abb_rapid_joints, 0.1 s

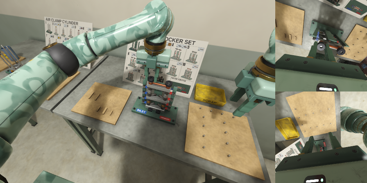R joints 91 46 -69 111 143 -137 31, 444 -210 225, 0 0 -100, -100 7 0, 50. L joints 90 17 -70 84 132 -136 -64, 517 72 210, 0 0 -100, 0 -100 0, 25. Torso joints 335. Base. Camera 145 22 522, 66 19 -72, 27 -96 0
T_ROB_R: MoveAbsJ [90.6,45.8,-68.9,111.3,143.3,-136.6,30.7], vmax, fine, tool0;
T_ROB_R: g_MoveTo 50.1;
T_ROB_L: MoveAbsJ [90.2,17.3,-70.0,84.0,132.3,-136.2,-64.3], vmax, fine, tool0;
T_ROB_L: g_MoveTo 25.0;
Set_torso [335.2];
Set_base [0.0,0.0,0.0];

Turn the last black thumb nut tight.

T_ROB_R: MoveAbsJ [90.4,45.8,-68.9,111.3,143.1,-136.6,30.6], vmax, fine, tool0;
T_ROB_L: MoveAbsJ [88.1,16.3,-67.0,83.7,132.8,-140.3,-91.4], vmax, fine, tool0;
T_ROB_L: g_MoveTo 14.1;
